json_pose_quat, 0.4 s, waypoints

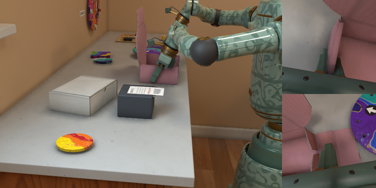R 538 -252 966, 55 4 -83, -1 -100 -6, 0. L 571 57 872, 44 -1 -90, -2 -100 0, 9. Base. Camera 490 1474 1285, 9 -94 -32, -99 -10 3
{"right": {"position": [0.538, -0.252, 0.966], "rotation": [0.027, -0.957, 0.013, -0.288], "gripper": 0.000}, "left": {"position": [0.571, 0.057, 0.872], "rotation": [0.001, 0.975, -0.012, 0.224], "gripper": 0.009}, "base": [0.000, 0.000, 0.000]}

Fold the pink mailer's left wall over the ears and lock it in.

{"right": {"position": [0.566, -0.295, 0.913], "rotation": [0.109, -0.967, 0.012, -0.231]}, "left": {"position": [0.572, 0.108, 0.871], "rotation": [-0.001, 0.974, -0.013, 0.226], "gripper": 0.006}}
